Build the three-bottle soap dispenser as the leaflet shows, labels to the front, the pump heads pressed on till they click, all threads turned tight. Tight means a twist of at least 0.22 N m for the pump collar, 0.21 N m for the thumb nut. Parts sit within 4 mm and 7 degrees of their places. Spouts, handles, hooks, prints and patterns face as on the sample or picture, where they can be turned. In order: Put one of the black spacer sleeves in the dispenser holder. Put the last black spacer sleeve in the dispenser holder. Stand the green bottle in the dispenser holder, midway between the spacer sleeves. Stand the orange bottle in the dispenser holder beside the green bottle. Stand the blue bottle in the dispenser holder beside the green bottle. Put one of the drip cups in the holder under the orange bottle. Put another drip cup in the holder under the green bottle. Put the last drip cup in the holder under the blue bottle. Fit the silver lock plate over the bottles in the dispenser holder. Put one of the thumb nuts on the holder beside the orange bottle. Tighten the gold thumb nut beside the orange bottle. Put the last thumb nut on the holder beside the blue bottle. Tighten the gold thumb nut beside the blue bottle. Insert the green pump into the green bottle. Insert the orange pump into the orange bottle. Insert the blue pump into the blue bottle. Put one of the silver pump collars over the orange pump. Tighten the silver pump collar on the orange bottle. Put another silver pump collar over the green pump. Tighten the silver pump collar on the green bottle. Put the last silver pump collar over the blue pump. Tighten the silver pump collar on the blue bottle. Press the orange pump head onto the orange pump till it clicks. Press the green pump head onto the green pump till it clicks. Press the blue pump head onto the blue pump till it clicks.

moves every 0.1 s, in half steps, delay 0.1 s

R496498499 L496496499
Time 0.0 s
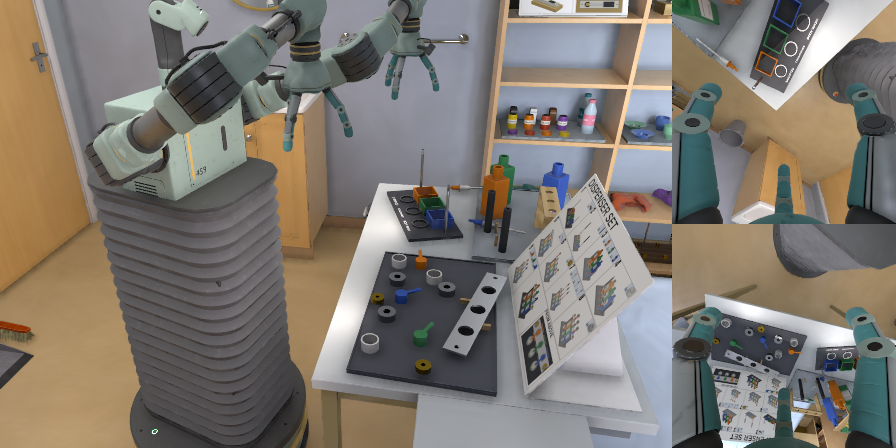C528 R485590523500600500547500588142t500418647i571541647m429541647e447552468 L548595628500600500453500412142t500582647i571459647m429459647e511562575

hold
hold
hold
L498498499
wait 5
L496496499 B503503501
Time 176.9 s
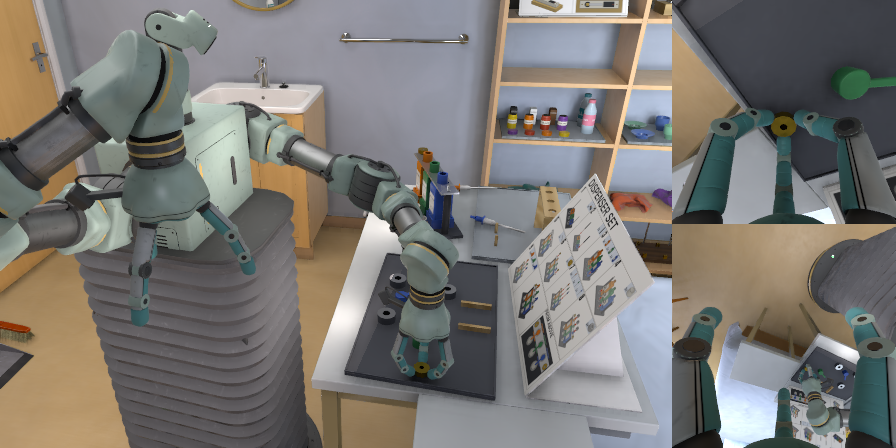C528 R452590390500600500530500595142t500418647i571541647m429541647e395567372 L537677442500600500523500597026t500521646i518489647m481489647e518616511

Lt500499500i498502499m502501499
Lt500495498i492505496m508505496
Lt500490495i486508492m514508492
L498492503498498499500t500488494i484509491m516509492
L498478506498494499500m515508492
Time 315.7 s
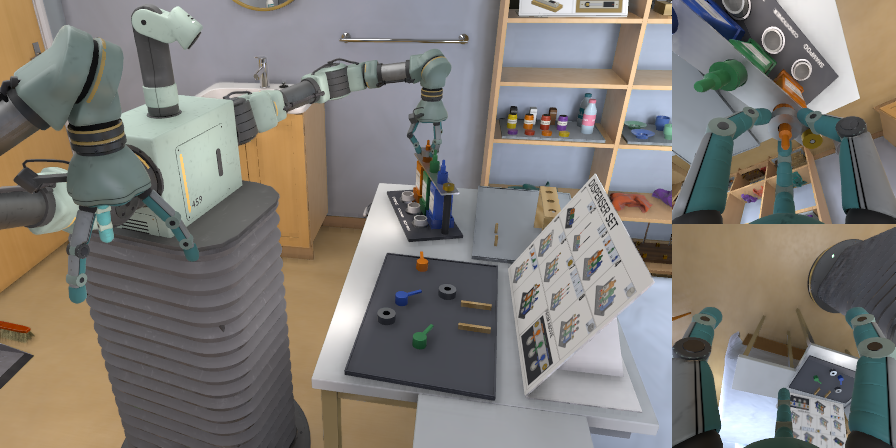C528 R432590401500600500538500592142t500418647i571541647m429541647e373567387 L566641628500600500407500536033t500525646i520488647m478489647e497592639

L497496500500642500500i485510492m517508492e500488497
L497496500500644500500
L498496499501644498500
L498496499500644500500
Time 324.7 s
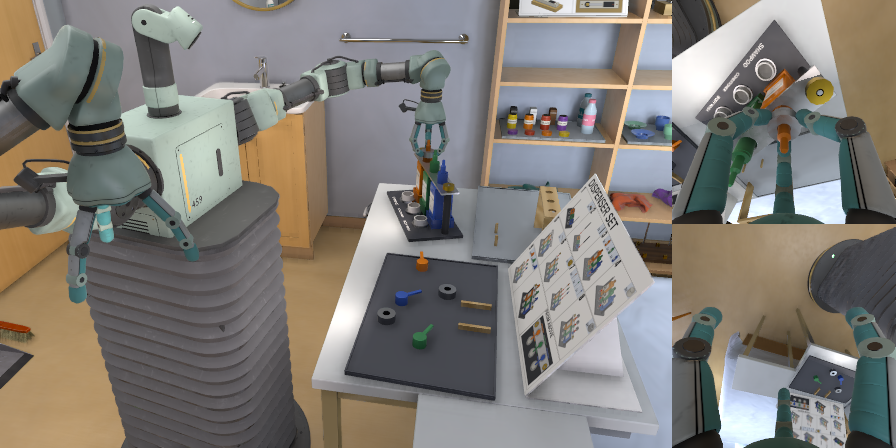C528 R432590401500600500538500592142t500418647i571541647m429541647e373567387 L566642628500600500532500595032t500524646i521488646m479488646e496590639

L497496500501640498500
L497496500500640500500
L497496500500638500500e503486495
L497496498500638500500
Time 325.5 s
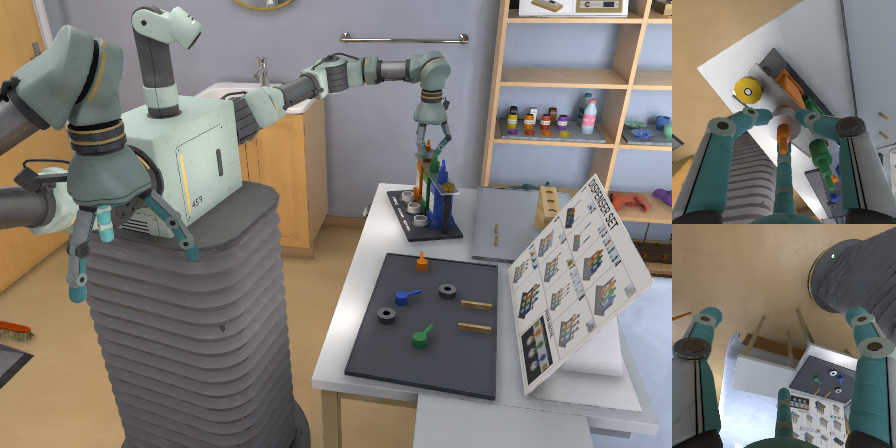C528 R432590401500600500538500592142t500418647i571541647m429541647e373567387 L566642628500600500597500474032t500524646i521488646m479488646e496587639

L496496499501560498500
L496496499500556500500
L497496500500554500500
L498496499500554500500
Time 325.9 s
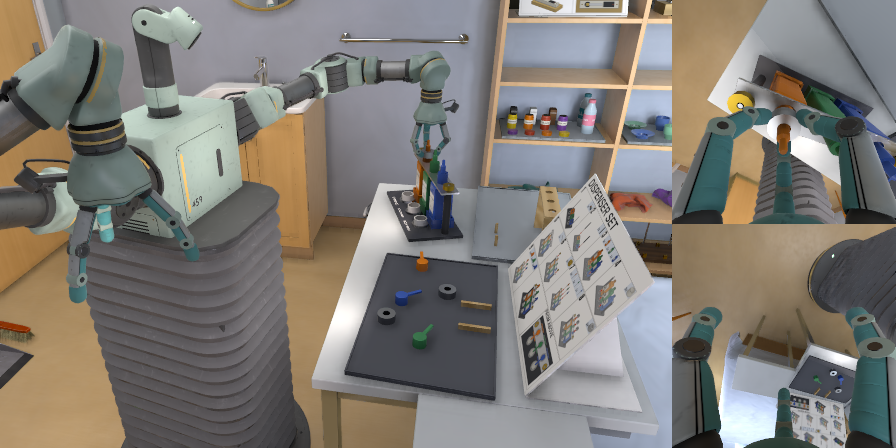C528 R432590401500600500538500592142t500418647i571541647m429541647e373567387 L566642628500600500582500443032t500524646i521488646m479488646e496587639

L498496499500556500500
L498496499500556500500
L497496500500556500500
L497496500500556500500
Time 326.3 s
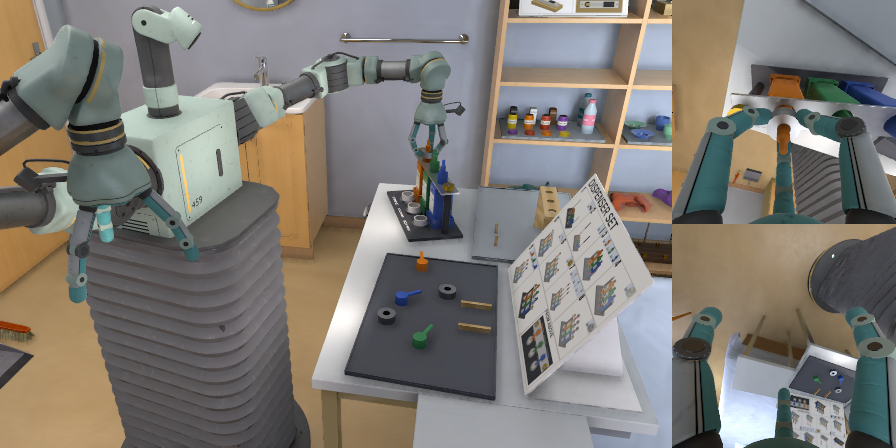C528 R432590401500600500538500592142t500418647i571541647m429541647e373567387 L566642628500600500560500420032t500524646i521488646m479488646e496587639

L497496500500556500500
L497496498498556499500
L497496498498556499500t500484493i480513489m522511489
L497496498500556500500t500482492i478515487m525511487
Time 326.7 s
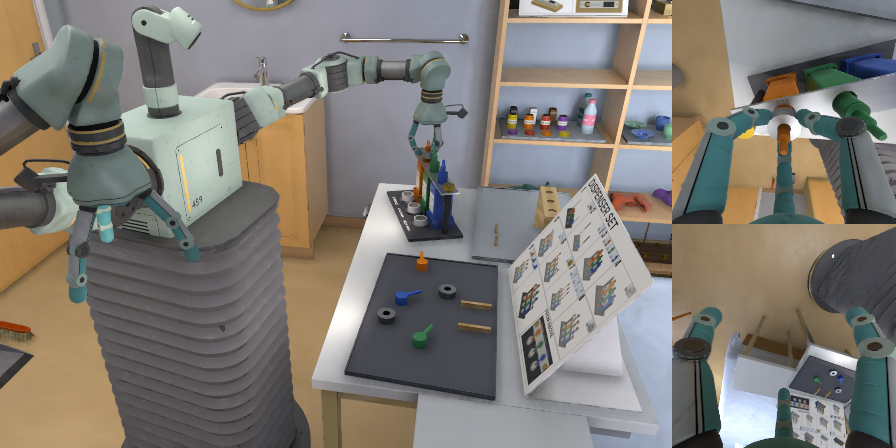C528 R432590401500600500538500592142t500418647i571541647m429541647e373567387 L566642628500600500531500405032t500524646i520487646m478489646e496586639

L497496500501554498500t500480490i476518484m528512484
L497496500501546498500i477519485
L496496499500536500500i479520485m530509484
L496496499500526500500i480522485m531507484
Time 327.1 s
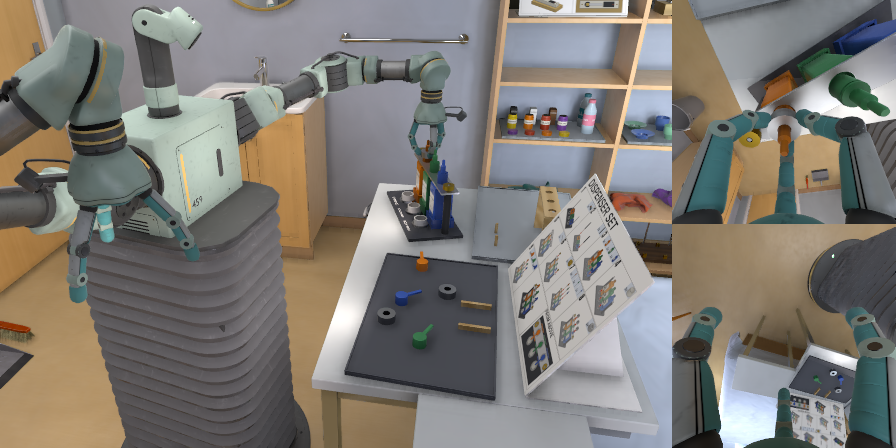C528 R432590401500600500538500592142t500418647i571541647m429541647e373567387 L566642628500600500505500400031t500523646i517485646m477492646e496586639

L497496500500498500500
Li481524485m532506484
hold
hold
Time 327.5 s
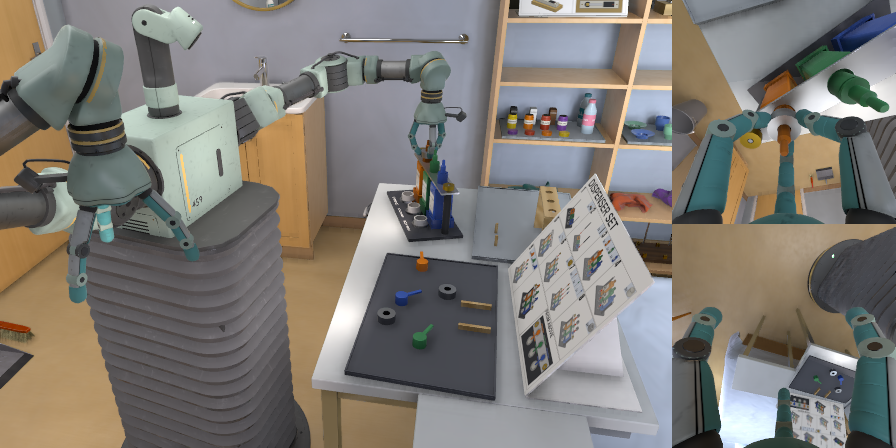C528 R432590401500600500538500592142t500418647i571541647m429541647e373567387 L566642628500600500506500400031t500524646i518486646m478491646e496586639

Li481524485m531505484
Lt500484493i482518488m526507488
Lt500494498i493508497m510502497
L498496499501500498500t500501500i500499500m499500500
Lt500502500i502499500m498499500
L497496498t500503500i503499500m498498500
L496480499
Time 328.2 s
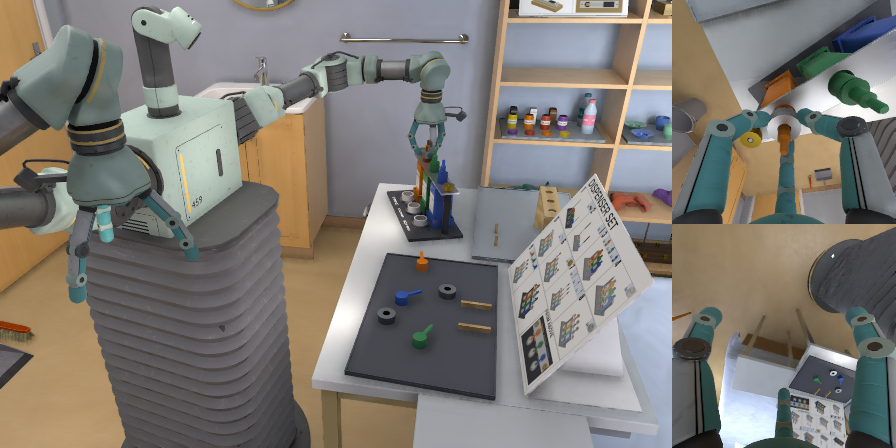C528 R432590401500600500538500592142t500418647i571541647m429541647e373567387 L566642628500600500507500400036t500526646i520484647m475491646e496586639

L496460499m499498500
L496422495500490500500t500500499
L493396485500478500500i501500500
L482400450500458500500t500501500i503500500m500498500
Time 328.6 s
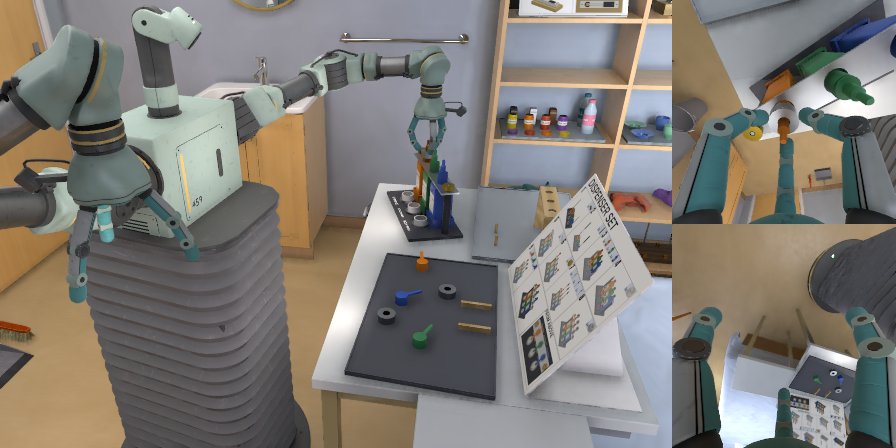C528 R432590401500600500538500592142t500418647i571541647m429541647e373567387 L566635628500600500509500400039t500528646i522484647m474489646e496583638

L470430412500444500500t500504501i505500500m498496500
L460472380500442500500t500506501i506499500m497495500
L458502369500448500500i505499500
L458522366499454502500
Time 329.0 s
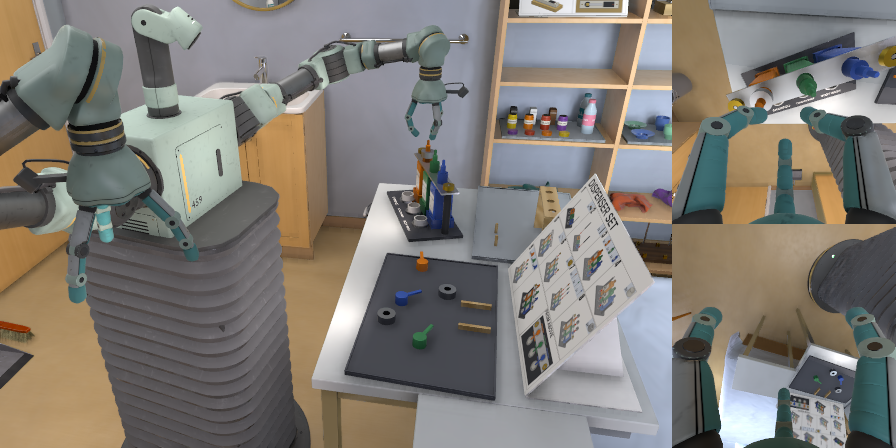C528 R432590401500600500538500592142t500418647i571541647m429541647e373567387 L561624614501600500538500407047t500532646i527483647m472485646e497580637

L458532366499458502500
L460538368497458500500
L462540367498456499500
L468542366498454499500
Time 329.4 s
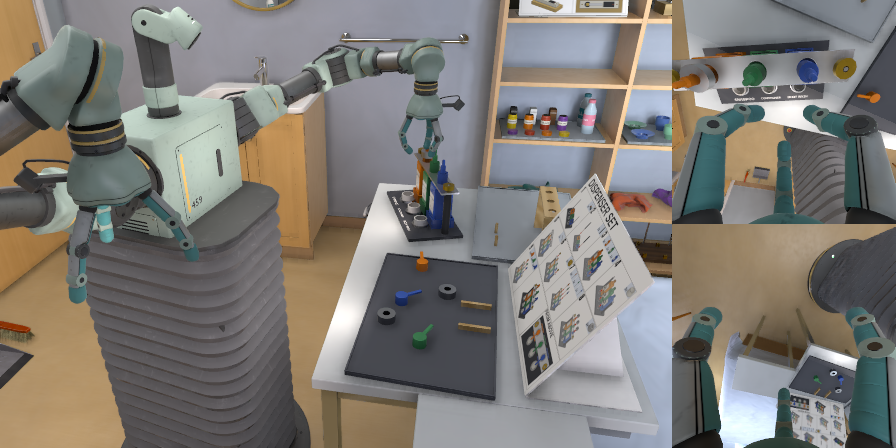C528 R432590401500600500538500592142t500418647i571541647m429541647e373567387 L555630591500600501559500419051t500533646i529483647m471484646e501582634

L475542364497452500500
L482542364497452500500e560506427
L489542364499452502500
L495542363500454500500
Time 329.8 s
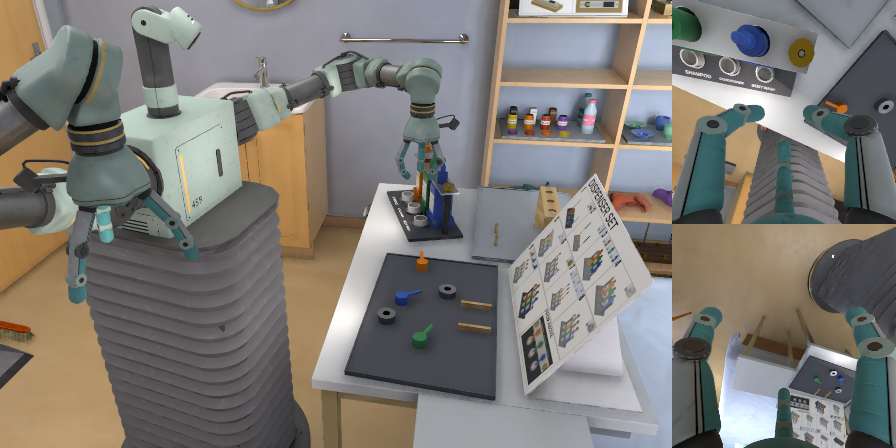C528 R432590401500600500538500592142t500418647i571541647m429541647e373567387 L551637568500600500579500438051t500533646i529483647m471483646e511584623

L500542362498454499500
L506542364498454499500
L512540366498454499500
L517542367498456499500
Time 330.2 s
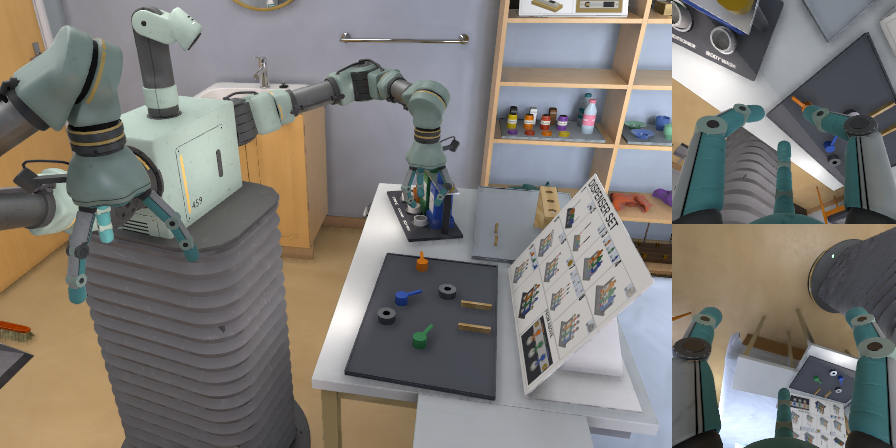C528 R432590401500600500538500592142t500418647i571541647m429541647e373567387 L552645545500600501592500461051t500533646i529483647m471483646e521587605

L521544368498460499500
L522550370498460499500
L522558373498460499500
L520570384498452499500
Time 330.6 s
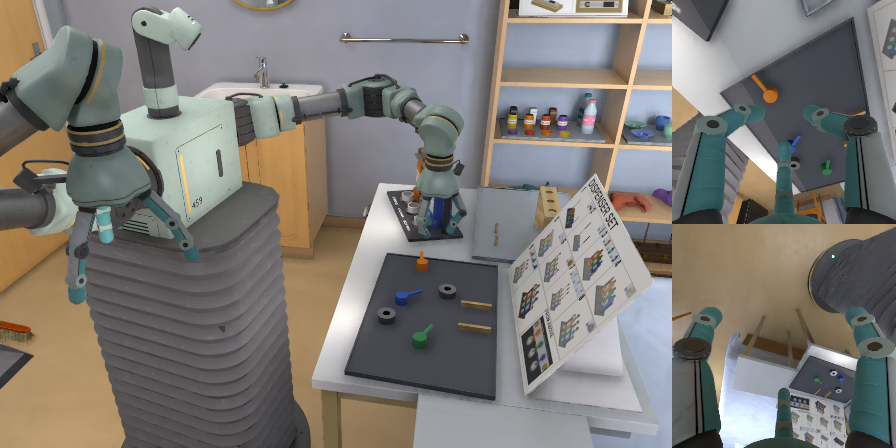C528 R432590400500600500538500592142t500418647i571541647m429541647e373567387 L556653522500600500599500484051t500533646i529483647m471483646e528593584

L517580397498448499500
L512578428498450499500
L506566457498458499500
L503542485498474499500
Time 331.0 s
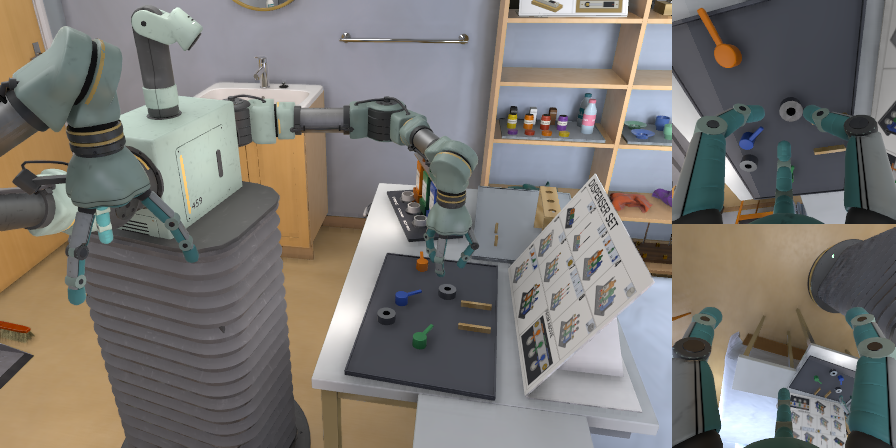C528 R432590400500600500538500592142t500418647i571541647m429541647e373567387 L559666506500600500599500513051t500533646i529483647m471483646e529603569

L500520497
hold
hold
L499496502500500500500
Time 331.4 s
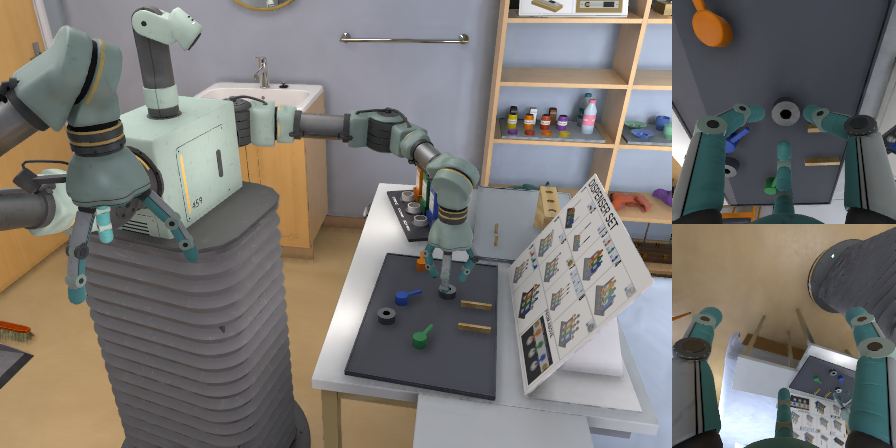C528 R432590401500600500538500592142t500418647i571541647m429541647e373567387 L559670504500600500598500521051t500533646i529483647m471483646e528605568

hold
hold
L501512506500498500500
L503526507t500496500i496503500m504502500
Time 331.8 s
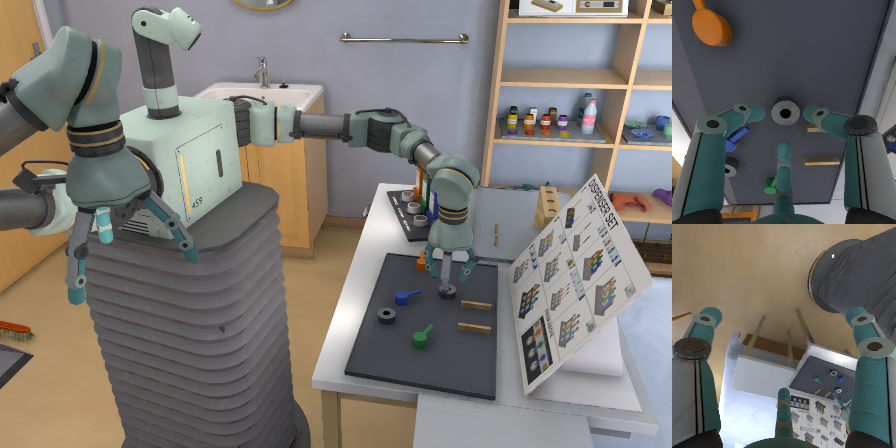C528 R432590400500600500538500592142t500418647i571541647m429541647e373567387 L559670504500600500598500521051t500533646i529483647m471483646e528605568

L504538505
L502538504t500496500i496503500m504502500
L500526503t500496500i495503500m504502500
Lt500496500i495503500m504502500
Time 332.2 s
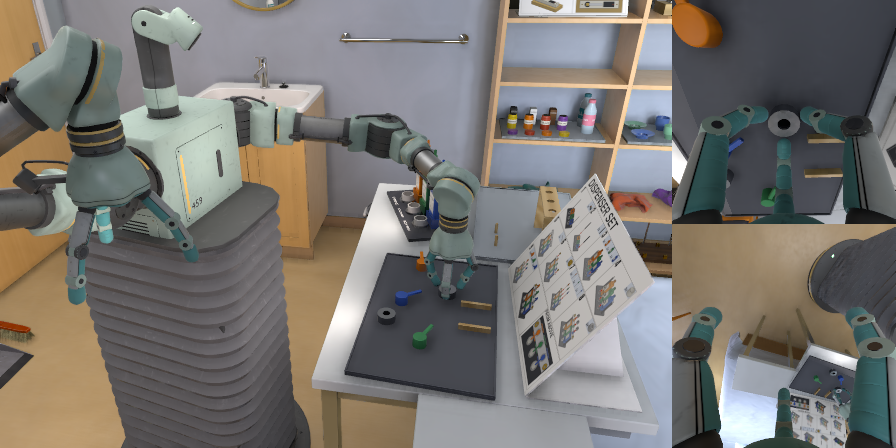C528 R432590400500600500538500592142t500418647i571541647m429541647e373567387 L560677505500600500598500522041t500529646i524486647m475486646e528609567

Lt500496500i495503500m504502500
Lt500496500i499500500m504502500
Lt500499500i496502499m503501499
Lt500494497i490506495m509505496
Lt500491496i486508493m512507494
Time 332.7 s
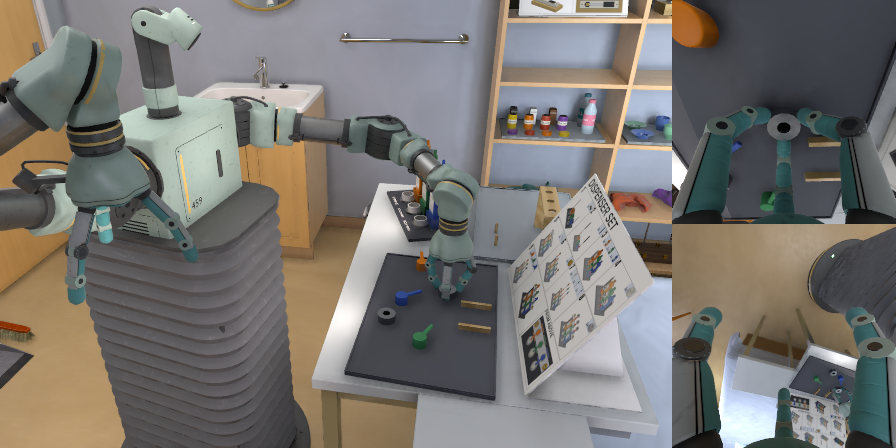C528 R432590400500600500538500592142t500418647i571541647m429541647e373567387 L560677505500600500598500522035t500526647i522488647m477487647e528609567

Li487507494
Li488506495m511506495
hold
hold
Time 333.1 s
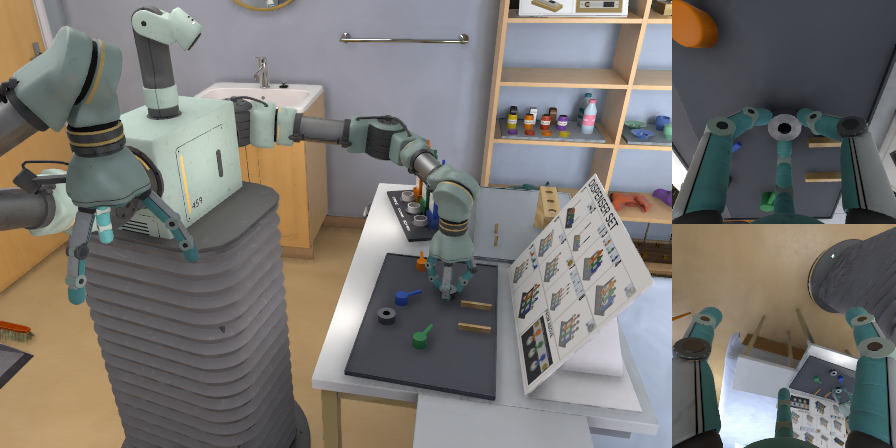C528 R432590400500600500538500592142t500418647i571541647m429541647e373567387 L560677505500600500598500522034t500525646i521488646m478488646e528609567

L499496504
hold
hold
hold
L498482503500492500500
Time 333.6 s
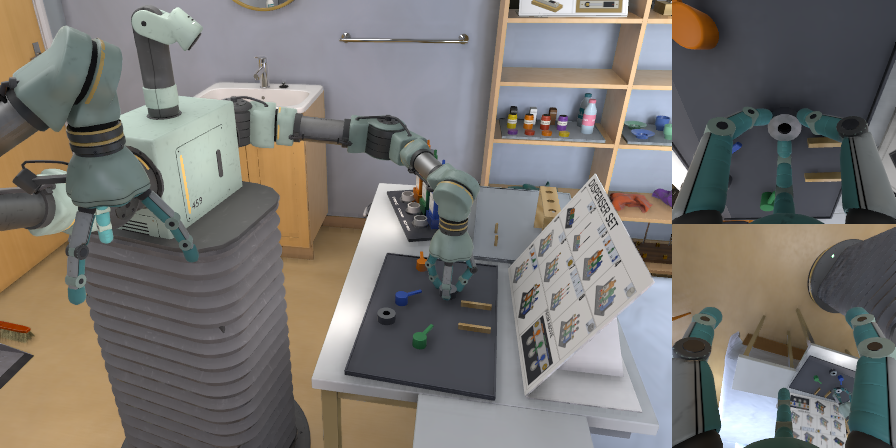C528 R432590400500600500538500592142t500418647i571541647m429541647e373567387 L560677505500600500598500522034t500525646i521488646m478488646e528609567

L496464512500482500500
L492438539500466500500
L484422570500452500500i489507495
L478416600498448499500
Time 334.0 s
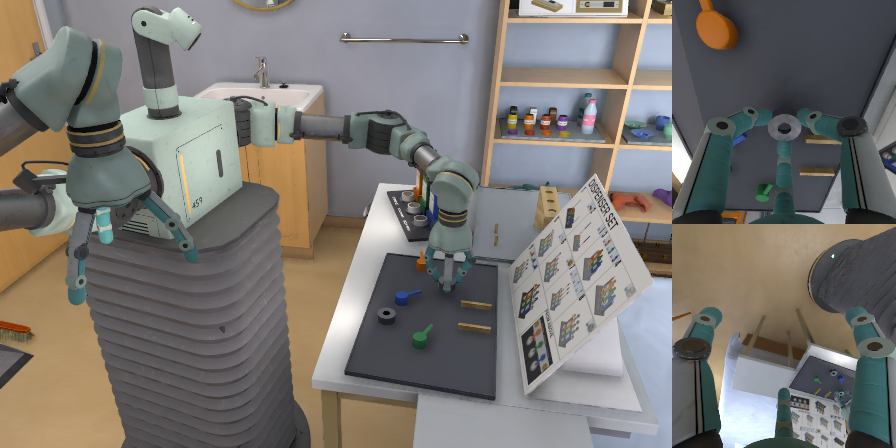C528 R432590400500600500538500592142t500418647i571541647m429541647e373567387 L559669509500600500593500537034t500525646i521488646m478488646e528605573

L474420615500452500500
L473426623500460500500t500490497i488508495m513506495
L475430625500462500500t500489496i486508494m515507494
L476432626500460500500t500488495i484509493m517508493
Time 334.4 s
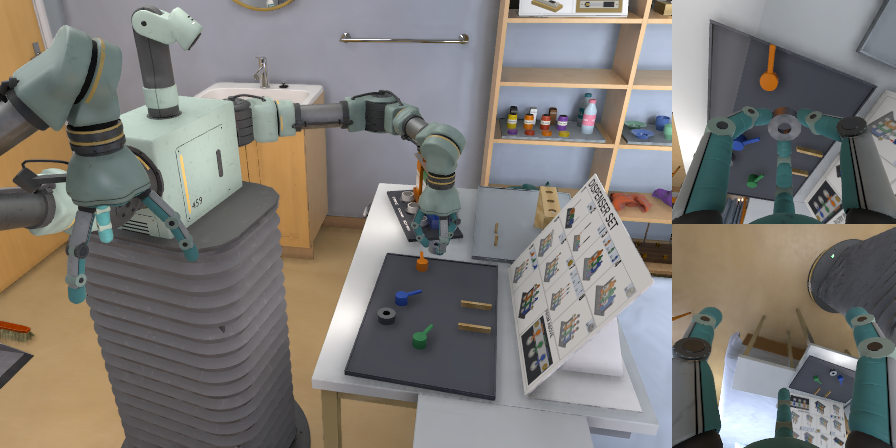C528 R432590401500600500538500592142t500418647i571541647m429541647e373567387 L555656529501600500580499560034t500525646i521488646m478487646e526598594

L482434625500456500500
L486434626499452502500m516509493
L492434627499450502500t500490496i487508494m513508494
L500434628499450502500t500493497i489507495m511506495
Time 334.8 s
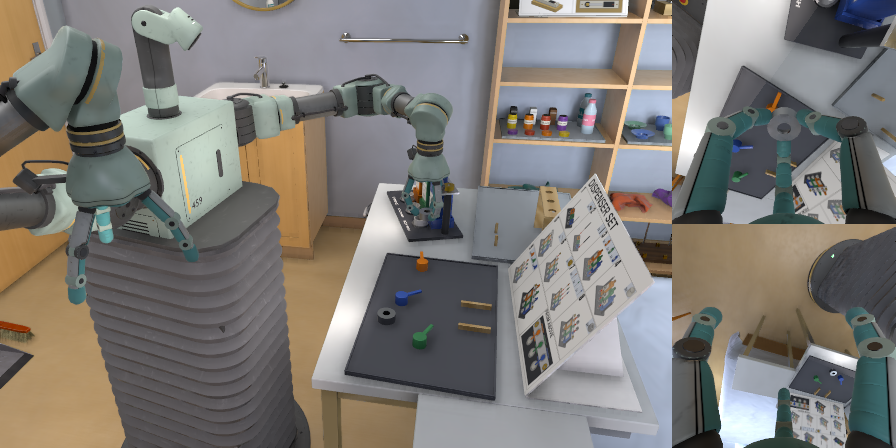C528 R432590401500600500538500592142t500418647i571541647m429541647e373567387 L553646550501600499561500579033t500525646i521488646m478487646e518594612

L507434628502450501500
L516432625502450501500t500492497
L522432624502450501500i489506496
L530434623500452500500
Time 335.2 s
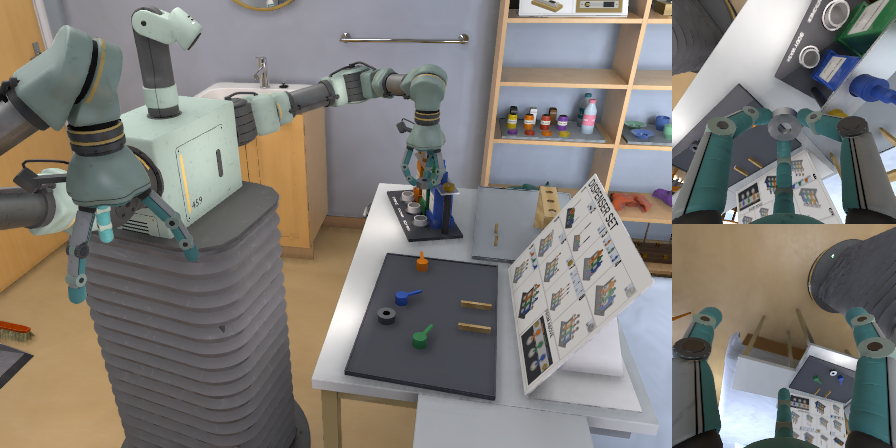C528 R432590401500600500538500592142t500418647i571541647m429541647e373567387 L555635571501600500535500594034t500525646i521489646m478488646e510589625

L534436620500454500500
L540440622501456498500
L542446624501454498500t500491497i488506495m512506495
L542466624501446498500m511506496
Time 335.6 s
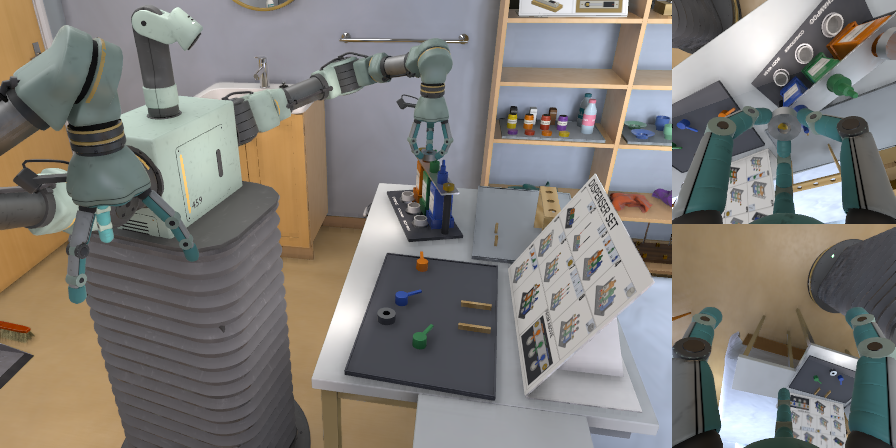C528 R432590401500600500538500592142t500418647i571541647m429541647e373567387 L561625592501600500509500600034t500525646i521488647m478488646e505585630

L539488617500436500500
L529514587500440500500t500490496i487507494m512507494
L517530552500450500500t500492497i489506495m511506495
L506528519501470498500
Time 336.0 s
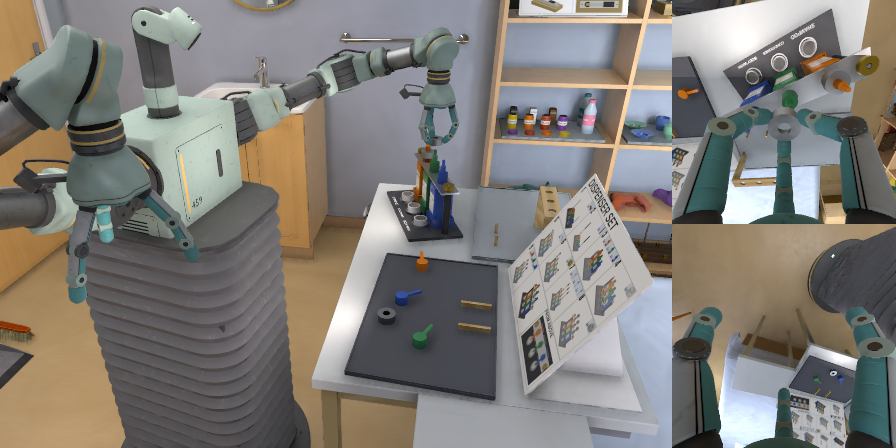C528 R432590401500600500538500592142t500418647i571541647m429541647e373567387 L567625608501600499475501597034t500525646i521488646m478488646e503586632

hold
L497502500
hold
hold
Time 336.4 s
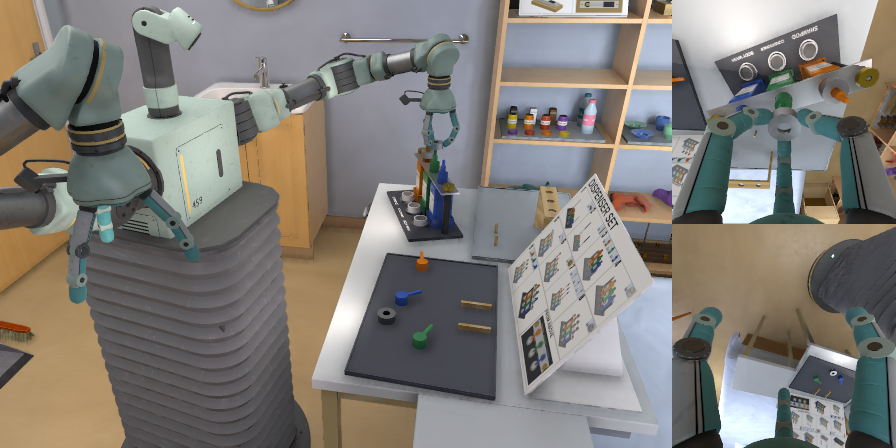C528 R432590401500600500538500592142t500418647i571541647m429541647e373567387 L567628609501600500469500595034t500525646i521488646m478488646e503587633

hold
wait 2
L498496496
hold
hold
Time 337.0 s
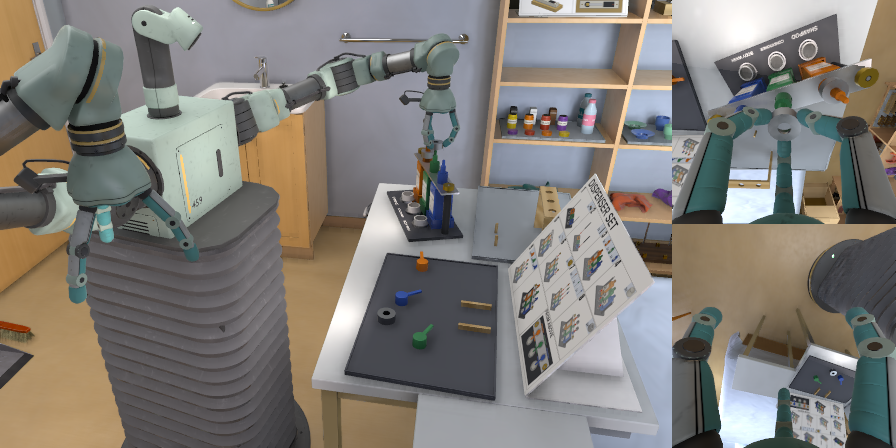C528 R432590401500600500538500592142t500418647i571541647m429541647e373567387 L567628608501600500469500595034t500525646i521488646m478488646e503587633

hold
L497498500
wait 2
L497500500
L497504500
L497508500
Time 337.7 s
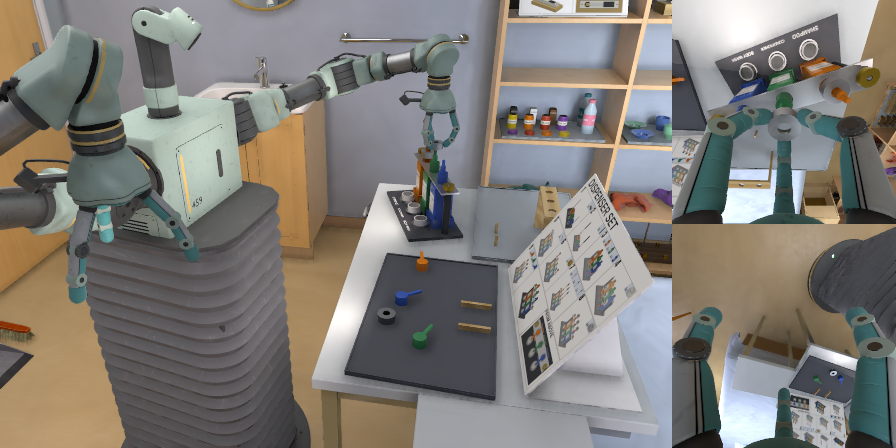C528 R432590401500600500538500592142t500418647i571541647m429541647e373567387 L567628608501600500469500595034t500525646i521488646m478488646e503587633

L499512502
L500512500
L498512499
L498510499
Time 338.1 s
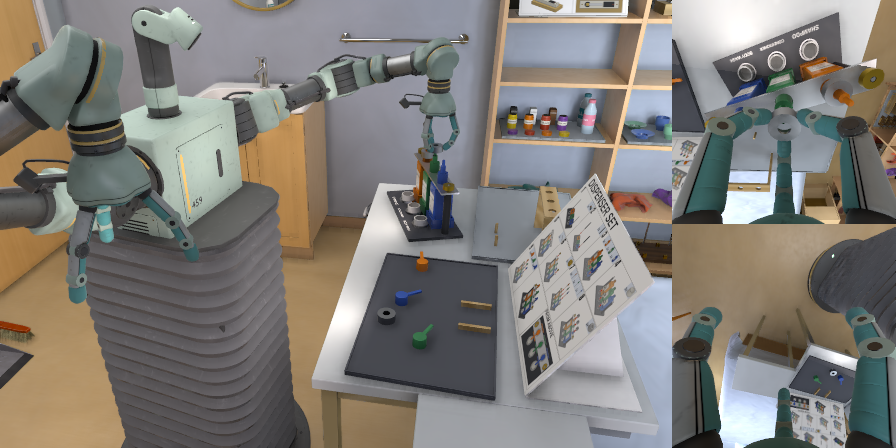C528 R432590401500600500538500592142t500418647i571541647m429541647e373567387 L567630608501600500469500595034t500525646i521488646m478488646e503588633

L497512500
L497512500
L497512500
L497512500
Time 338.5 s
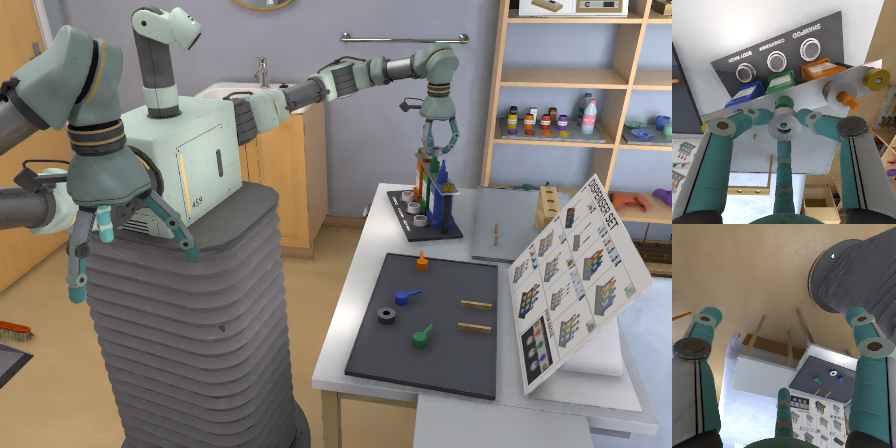C528 R432590401500600500538500592142t500418647i571541647m429541647e373567387 L567633608501600500469500595034t500525646i521488646m478488646e503590633

L497512500
L497512500
L497512500
L498510499
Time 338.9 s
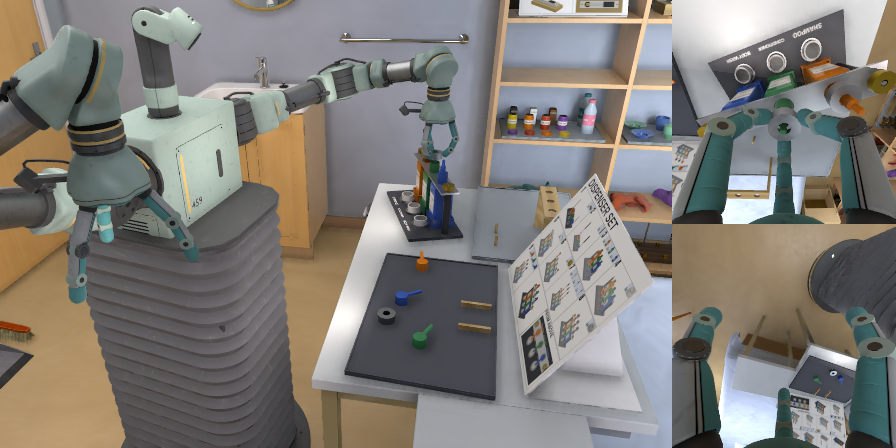C528 R432590401500600500538500592142t500418647i571541647m429541647e373567387 L567635608501600500469500595034t500525646i521488646m478488646e502591634

L498512499
L497512500
L497512500i490507495
L497510500
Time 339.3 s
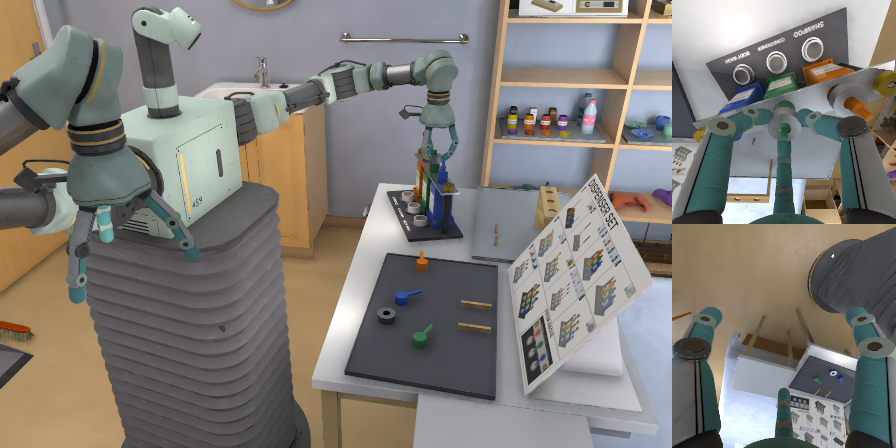C528 R432590401500600500538500592142t500418647i571541647m429541647e373567387 L567638608501600500469500595034t500525646i521488646m478488646e502592634

L497512500
L497510500
L497506500
L497496500t500490496i488507495m513507495
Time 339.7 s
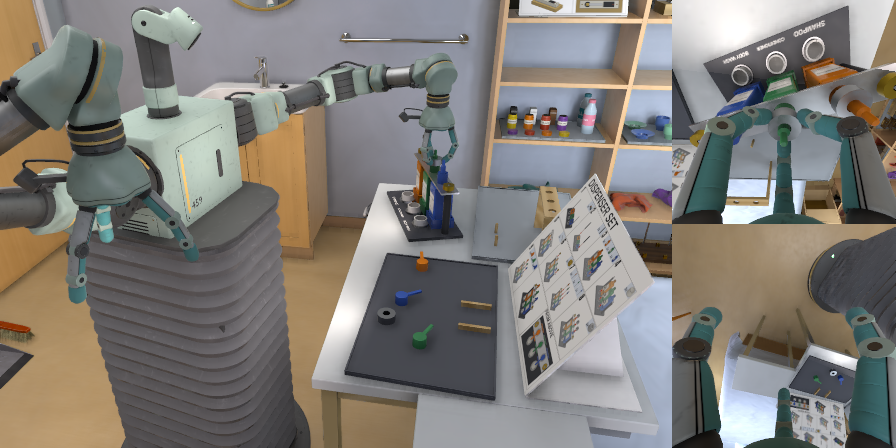C528 R432590401500600500538500592142t500418647i571541647m429541647e373567387 L567639608502600500469500595033t500525646i521489646m478487646e502593634

Li487508495m514507494
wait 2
L497498500
hold
L497498500500508500500t500492497i490506495m511506495
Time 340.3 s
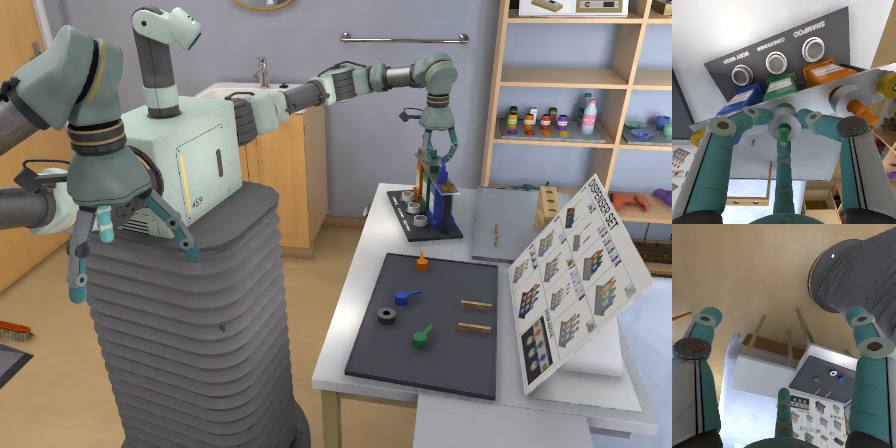C528 R432590401500600500538500592142t500418647i571541647m429541647e373567387 L567639608501600500469500595033t500525646i521488646m478487646e502593634

L497498500500546500500
L499498502502590501500i490506496
L499498502503624500500i490507496
L499498502503638500500
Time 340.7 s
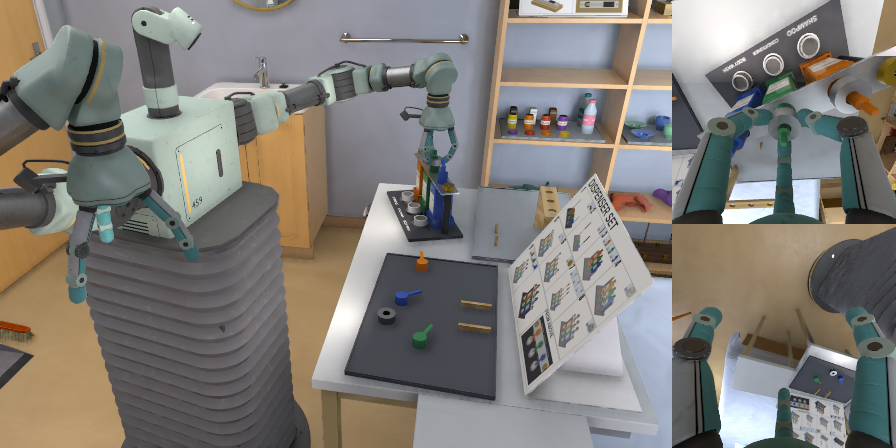C528 R432590401500600500538500592142t500418647i571541647m429541647e373567387 L567639608501600500499500600034t500525646i520488646m478488646e502592634

L499498502501642498500
L499498502500644500500
L500498500502644501500
L500498500503644500500
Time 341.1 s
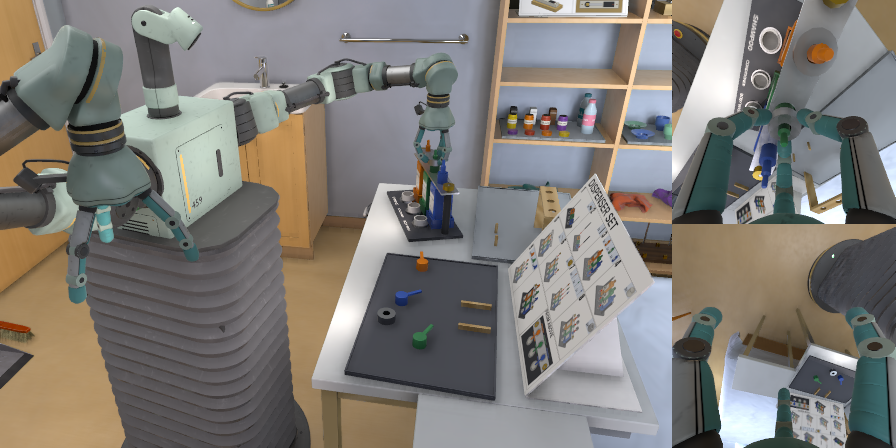C528 R432590401500600500538500592142t500418647i571541647m429541647e373567387 L567639609501600500572499569034t500525646i521488646m478488646e502590634

L498498499503644500500m512505496
L498498499501644498500i490508496
L498498499500644500500
L498498499500644500500
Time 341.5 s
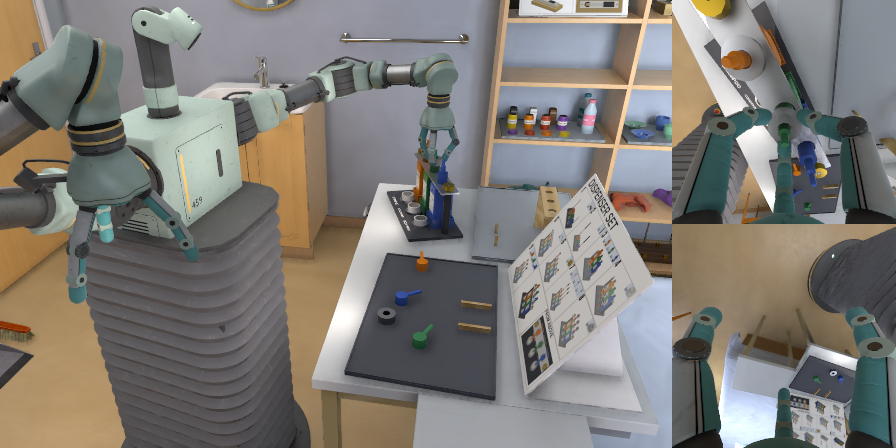C528 R432590401500600500538500592142t500418647i571541647m429541647e373567387 L568639608501600500600499493034t500525646i521488646m478488646e502589634

L498498499502644501500
L498498499503644500500
L498498499503644500500
L498500499501644498500
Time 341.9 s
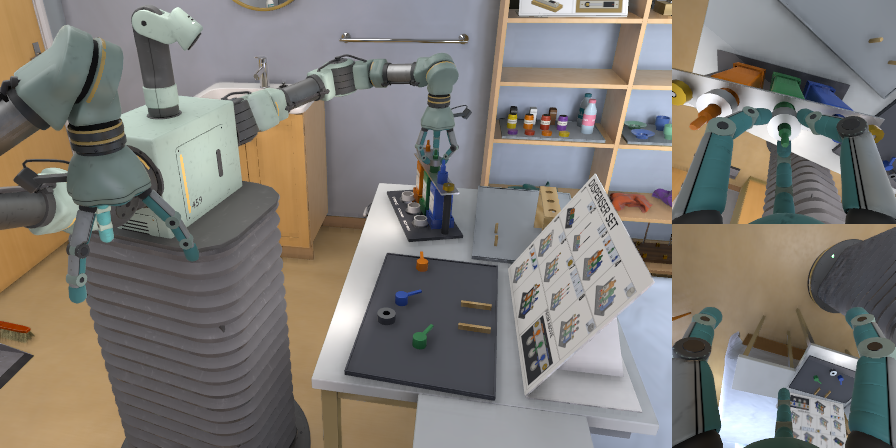C528 R432590401500600500538500592142t500418647i571541647m429541647e373567387 L568640608501600501562500421034t500525646i521488647m478487646e502587634

L497498498500644500500
L497498498500644500500
L497500498502642501500t500490496i488509494m513507494e502482494
L497500498502642501500t500492497i489508495m511506496
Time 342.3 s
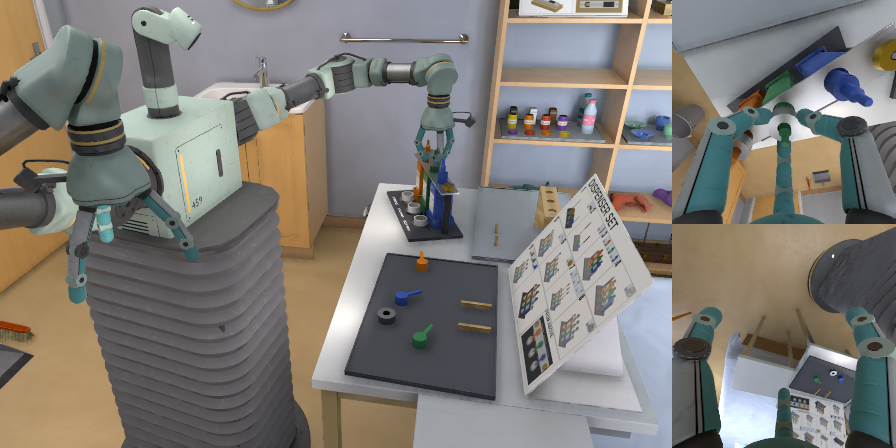C528 R432590401500600500538500592142t500418647i571541647m429541647e373567387 L568640608501600500483500401034t500525646i521488647m478487646e502586634

L496498499503644500500t500491497i488509494m513507495
L496498499502638501500t500492498i490507496m510506496
L496498499500606500500t500497499i497502499m504502499
L497498500500566500500t500501500i501500500m499500500
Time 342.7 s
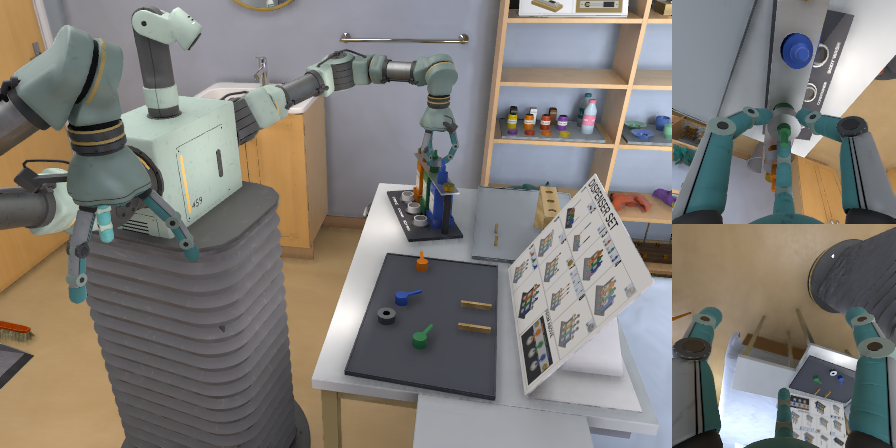C528 R432590401500600500538500592142t500418647i571541647m429541647e373567387 L568640608501600501417501444034t500525646i521488647m478487646e501583634

L497498500500532500500t500503500i502500500m499499500
Lt500503500i503499500m498499500
hold
hold
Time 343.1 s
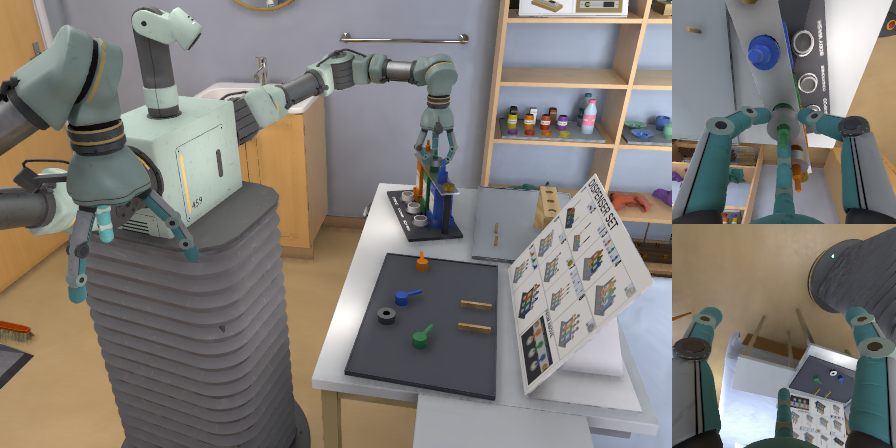C528 R432590401500600500538500592142t500418647i571541647m429541647e373567387 L568640608501600500407501463039t500528646i523487647m475486647e501583634

hold
Lt500499500
L497498500500490500500
L499498502499476502500
L499498502499446502500
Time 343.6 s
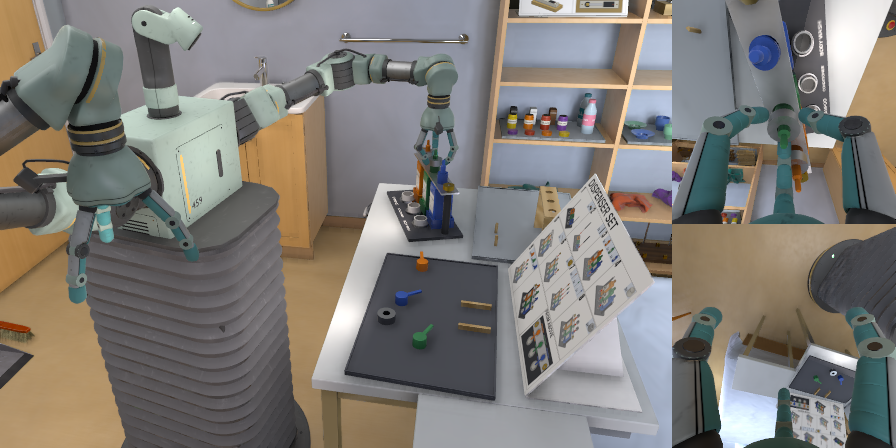C528 R432590401500600500538500592142t500418647i571541647m429541647e373567387 L568640608501600500409501458040t500527646i524486647m475486647e501583634

L499496502499408502500
L497496500500378500500t500501500i502499500
L497498500500362500500
L497498500500358500500t500502501m500499500
